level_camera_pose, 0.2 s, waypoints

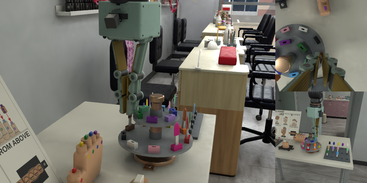R -18 247 739, 0 100 0, -81 0 58, 8. Camera 1215, 0 28 96, 100 -2 0
R496562435500600500419500558008

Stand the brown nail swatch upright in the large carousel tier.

R496562435500600500419500558011
